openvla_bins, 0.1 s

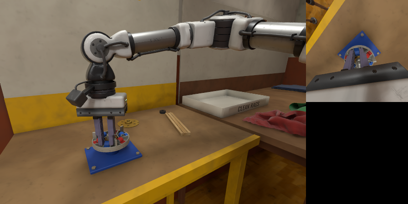R -121 98 389, 1 96 27, -100 1 0, 17. Base. Camera 265, 0 -96 -26

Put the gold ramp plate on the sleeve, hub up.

128 117 127 128 126 127 39 128 128 128
